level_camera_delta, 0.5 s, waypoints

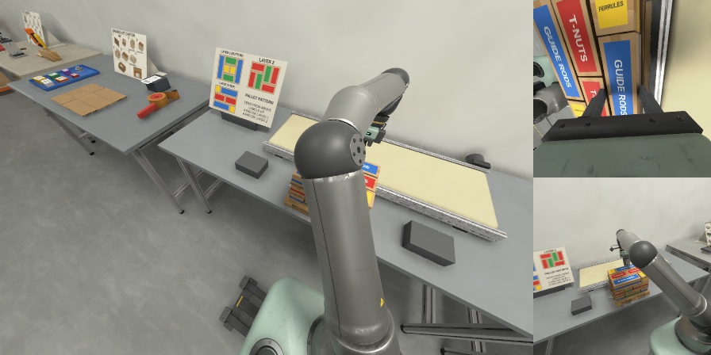R 286 417 416, -16 95 -27, 49 31 81, 60. Base. Camera 550, 0 78 63, 100 0 0

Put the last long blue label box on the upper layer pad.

R502428503510500494499 B500500500
